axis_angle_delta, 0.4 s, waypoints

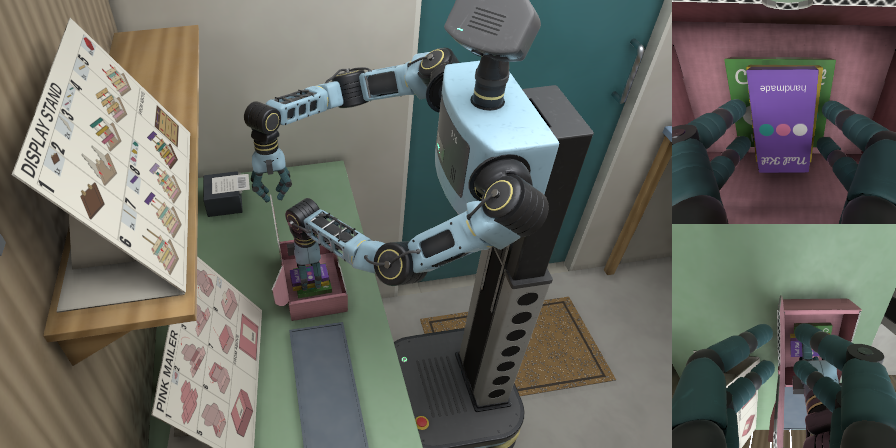R 527 -186 1055, 0 10 -100, -100 -3 0, 18, tips 19 -17 131, 19 17 131, -19 17 131, -19 -17 131. L 459 -51 866, 0 0 -100, -4 100 0, 62, tips 18 39 131, 19 -39 131, -19 -39 131, -19 39 131. Base. Camera 515 973 2068, -9 -70 -70, -99 15 -2

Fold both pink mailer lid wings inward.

right position: 0.0 0.0 0.0; gripper: 1.8; thumb: 0.0 0.0 0.0; index: 0.0 0.0 0.0; middle: 0.0 0.0 0.0; ring: 0.0 0.0 0.0
left position: 0.0 0.8 2.9; rotation: -0.13 -0.01 -0.99 1.0; gripper: 4.3; thumb: 0.0 -1.2 0.0; index: 0.0 1.2 0.0; middle: 0.0 1.2 0.0; ring: 0.0 -1.2 0.0
base: 0.0 0.0 0.0
